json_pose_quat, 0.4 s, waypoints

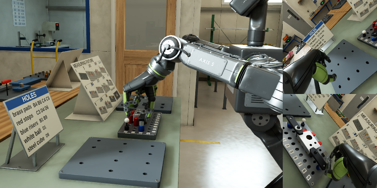R 466 -113 78, 0 0 -100, 92 39 0, 9, tips 18 29 107, 18 63 108, 7 45 63, -10 43 56, -22 41 52. L 423 385 156, 0 0 -100, -99 17 0, 28, tips 15 -17 124, 15 -77 125, 6 -43 75, -10 -40 66, -22 -39 60. Base. Camera 296 1172 399, 14 -96 -22, -99 -15 2
{"right": {"position": [0.466, -0.113, 0.078], "rotation": [0.003, 0.553, 0.833, -0.001], "gripper": 0.009, "thumb": [0.018, 0.029, 0.107], "index": [0.018, 0.063, 0.108], "middle": [0.007, 0.045, 0.063], "ring": [-0.010, 0.043, 0.056], "little": [-0.022, 0.041, 0.052]}, "left": {"position": [0.423, 0.385, 0.156], "rotation": [0.001, -0.644, 0.765, 0.001], "gripper": 0.028, "thumb": [0.015, -0.017, 0.124], "index": [0.015, -0.077, 0.125], "middle": [0.006, -0.043, 0.075], "ring": [-0.010, -0.040, 0.066], "little": [-0.022, -0.039, 0.060]}, "base": [0.000, 0.000, 0.000]}

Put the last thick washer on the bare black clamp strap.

{"right": {"position": [0.453, -0.058, 0.079], "rotation": [0.000, 0.571, 0.821, 0.004], "gripper": 0.000, "thumb": [0.018, 0.034, 0.105], "index": [0.019, 0.056, 0.105], "middle": [0.007, 0.045, 0.064], "ring": [-0.010, 0.042, 0.057], "little": [-0.021, 0.041, 0.051]}, "left": {"index": [0.016, -0.078, 0.125], "ring": [-0.010, -0.041, 0.065], "little": [-0.021, -0.039, 0.060]}}
